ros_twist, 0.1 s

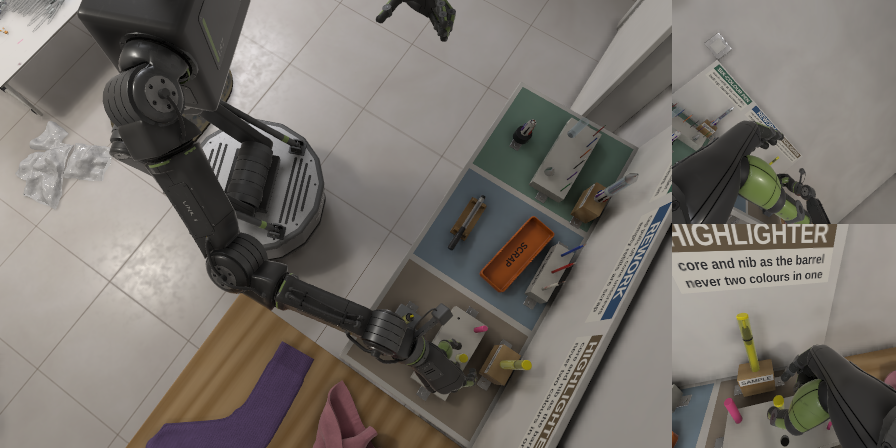R 669 -494 87, 53 34 -78, 61 -79 7, 24, tips 15 20 125, 15 74 125, 6 43 74, -10 40 66, -21 39 60. L 438 68 325, -11 -99 13, -98 9 -18, 96, tips 15 12 123, 21 -106 124, 4 -106 125, -13 -107 122, -28 -104 102. Base. Camera 421 -550 1061, -6 27 -96, 98 20 0

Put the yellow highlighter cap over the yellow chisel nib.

right_twist: {linear: {x: 0.000, y: -0.006, z: -0.032}, angular: {x: 0.27, y: -0.10, z: -0.03}}
right_gripper: {position: 0.024}
right_thumb: {thumb_x: 0.000, thumb_y: 0.000, thumb_z: 0.000}
right_index: {index_x: 0.000, index_y: 0.000, index_z: 0.000}
right_middle: {middle_x: 0.000, middle_y: 0.000, middle_z: 0.000}
right_ring: {ring_x: 0.000, ring_y: 0.000, ring_z: 0.000}
right_little: {little_x: 0.000, little_y: 0.000, little_z: 0.000}
left_twist: {linear: {x: 0.000, y: 0.000, z: 0.000}, angular: {x: 0.00, y: 0.00, z: 0.00}}
left_gripper: {position: 0.096}
left_thumb: {thumb_x: 0.000, thumb_y: 0.000, thumb_z: 0.000}
left_index: {index_x: 0.000, index_y: 0.000, index_z: 0.000}
left_middle: {middle_x: 0.000, middle_y: 0.000, middle_z: 0.000}
left_ring: {ring_x: 0.000, ring_y: 0.000, ring_z: 0.000}
left_little: {little_x: 0.000, little_y: 0.000, little_z: 0.000}
cmd_vel: {linear: {x: 0.000, y: 0.000}, angular: {z: 0.00}}
